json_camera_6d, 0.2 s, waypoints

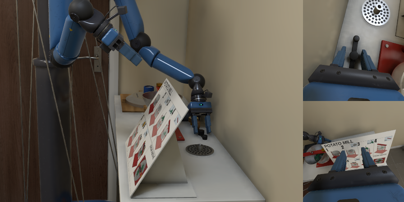R -48 -133 1172, 74 63 24, 8 26 -96, 47. L 216 126 1573, 6 94 -33, -98 1 -18, 46. Base. Camera 537, 4 -97 -26
{"right": {"position": [-0.048, -0.133, 1.172], "rotation": [0.667, -0.732, -0.139, 0.085, 0.260, -0.962], "gripper": 0.047}, "left": {"position": [0.216, 0.126, 1.573], "rotation": [0.164, -0.332, -0.929, -0.984, 0.007, -0.177], "gripper": 0.046}, "base": [0.000, 0.000, 0.000]}

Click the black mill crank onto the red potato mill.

{"right": {"position": [-0.048, -0.133, 1.172], "rotation": [0.667, -0.732, -0.139, 0.085, 0.260, -0.962], "gripper": 0.047}, "left": {"position": [0.216, 0.126, 1.574], "rotation": [0.165, -0.332, -0.929, -0.984, 0.006, -0.177], "gripper": 0.006}, "base": [0.000, 0.000, 0.000]}
